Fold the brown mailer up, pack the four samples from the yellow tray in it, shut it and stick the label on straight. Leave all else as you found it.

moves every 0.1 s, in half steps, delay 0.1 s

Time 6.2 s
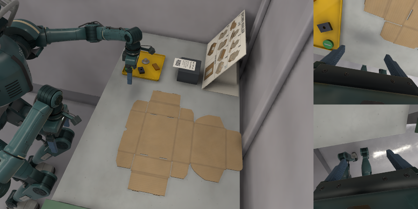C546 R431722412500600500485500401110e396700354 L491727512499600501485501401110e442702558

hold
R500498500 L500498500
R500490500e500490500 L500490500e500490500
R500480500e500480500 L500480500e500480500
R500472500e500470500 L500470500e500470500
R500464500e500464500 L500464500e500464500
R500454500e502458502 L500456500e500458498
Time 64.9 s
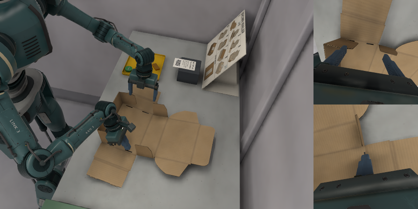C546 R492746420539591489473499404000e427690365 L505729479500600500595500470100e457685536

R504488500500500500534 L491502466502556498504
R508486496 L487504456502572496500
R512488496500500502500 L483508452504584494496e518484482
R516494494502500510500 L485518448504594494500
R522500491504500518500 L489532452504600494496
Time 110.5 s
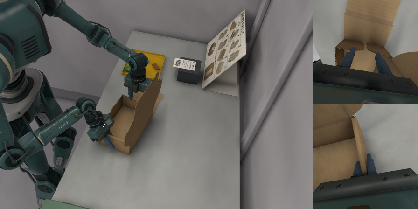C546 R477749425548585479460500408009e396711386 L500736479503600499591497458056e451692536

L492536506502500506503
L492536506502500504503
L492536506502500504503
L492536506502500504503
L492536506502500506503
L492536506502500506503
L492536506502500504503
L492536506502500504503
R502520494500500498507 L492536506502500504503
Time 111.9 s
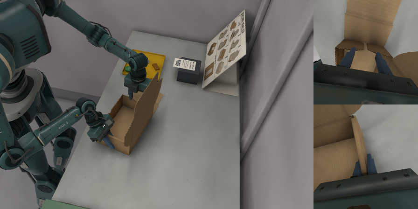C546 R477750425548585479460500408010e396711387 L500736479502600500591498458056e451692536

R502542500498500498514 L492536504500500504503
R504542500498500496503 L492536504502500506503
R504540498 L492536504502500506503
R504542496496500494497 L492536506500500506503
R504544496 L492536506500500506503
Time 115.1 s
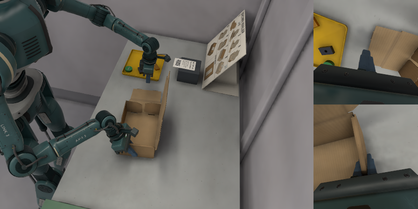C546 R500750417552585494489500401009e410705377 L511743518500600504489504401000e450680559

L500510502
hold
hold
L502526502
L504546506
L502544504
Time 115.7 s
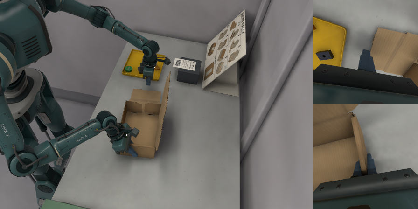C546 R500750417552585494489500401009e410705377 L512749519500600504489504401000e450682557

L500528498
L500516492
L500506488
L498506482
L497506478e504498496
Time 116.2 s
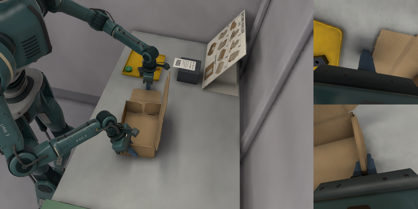C546 R500750417552585494489500401009e410705377 L512754518500600504489504401000e450683555

L498498484
L498488488
L500476490492500500500
L500466486486500500500
L497460478478500503500
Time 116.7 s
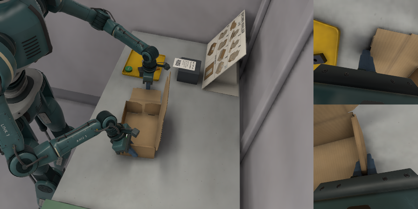C546 R500750416552585494489499401009e410705377 L512750516500600501489501401000e450681557

L497456468468500505500
L495462458452500505500
L495472450440500506500
R500508506 L493490450438500508500
L495510452444500507500
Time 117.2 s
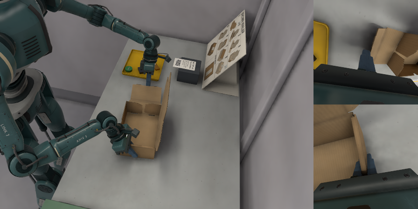C546 R500750416551586493489499401009e410705377 L511741508496593463490462408000e446683561

L497532464460500503500
L497546476474500501514
L495522474482500502510
L493496470488502502526
L491480464488502502500
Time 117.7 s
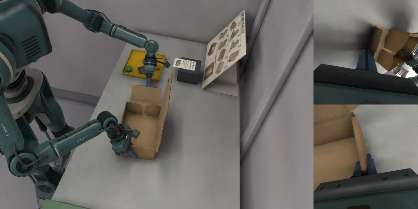C546 R500750415550587493488498401009e410705377 L511745502494578438492437422009e444688557

R500506508502500494500 L495478474490500502500
L498484484
hold
hold
hold
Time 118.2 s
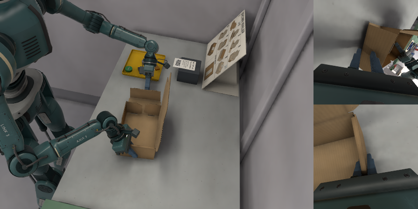C546 R500750416551586493489499401009e410705377 L509742497493574434492433426026e443688557

L502508502490502500515
L502514500482502500529
L500518488480502503500
L497518476482502502500
L495514470490500502500
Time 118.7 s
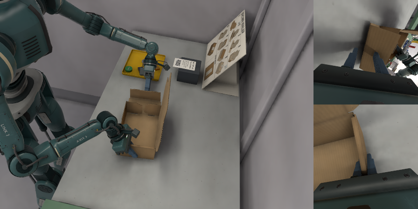C546 R500750416551586493489499401009e410705377 L509744496491565425492424435052e444691553

L495510468
L495504470
L497496472500500500500
L499484476502494494500
L499472478504486488505
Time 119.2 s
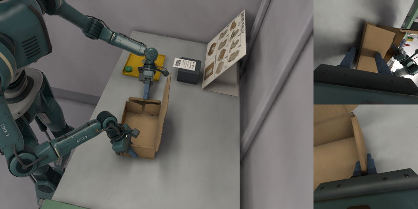C546 R500750416551586494489499401009e410705377 L509745488492563423492422438055e442692552

L499462474508480482500e465498543
L499460466513476478500e469494541
L497466460519476474497
L497474456521476471500
L497482454521478471500
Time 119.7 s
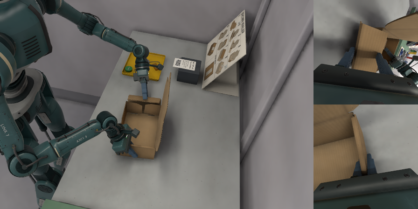C546 R500750416551586494489499401009e410705377 L508736480521571433491433426058e435692560

L497492454521480471500
L499500466517484474500
L499504476511488480500
L500510482514492488504
L500512484518496494500
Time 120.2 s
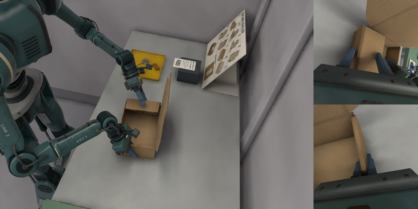C546 R500750416551586494489499401009e410705377 L508735471547573450489449415057e432698554

L500516488522500497497
L502518496526500497490
L500522502526500497500
L500526500526500497492
L500532502530500499500
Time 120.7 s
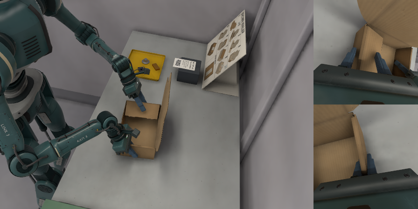C546 R500750416551586494489499401009e411705377 L508739470551580468489470405049e435699547

L498532500530500499490
L500530506524500499490
L498528508516502500490
L500528512516502500482
L500526512518500500490
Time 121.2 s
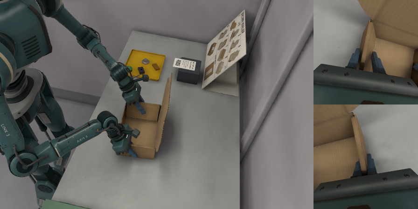C546 R500750416550586494489499401009e411705377 L508745472553584488488493401025e438700541

L500522510512500502491
L500524514
L500536514
L500546512
L500548512
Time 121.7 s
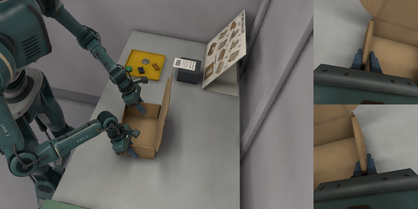C546 R500750416550586494489499401009e411705377 L508745473555583492488498401020e438700541

L500546514506500506490
hold
hold
hold
L500528510
L502512508
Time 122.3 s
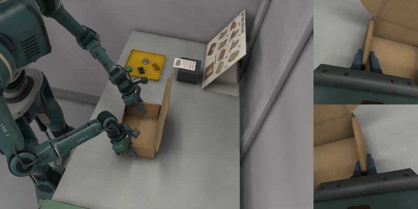C546 R500750416550586494489499401009e411705377 L508746473555583491488498401020e438700541

L502504510
L504496510
L504496508504500502491
L502498504502500500492
L502500504502500500492
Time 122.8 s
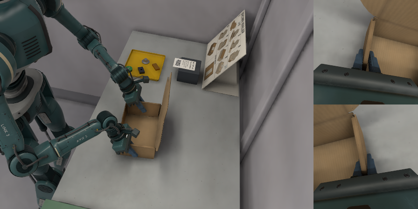C546 R500750417551586494489500401009e410705377 L509745474553585492488499401014e438700541

L500502502504500500493
L500502500502500500494e508496500
L500502498500500500495
L500502498500500500495
L500500498500500500495
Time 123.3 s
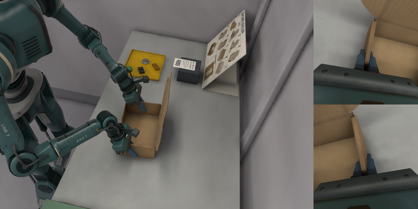C546 R500750417551586494489499401009e410705377 L509745475553585494488500401009e439699541

hold
hold
L500516498498500500507
L500530500
L500544502
L498550502
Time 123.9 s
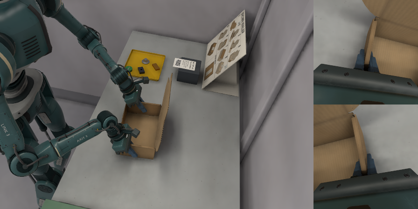C546 R500750416550586494488499401009e411705377 L509748475554584494488500401010e438700541

L496548502500500504500
L498546502500500502507
L498544502
L498542502498500500514
L500540502498500498503
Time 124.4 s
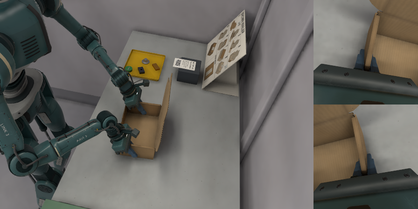C546 R500750416550586493488499401009e411705377 L508750474551586493487499401019e439700540

L500540506500498496497
L502540506502498494497
L502544506
L502544506502498494497
hold
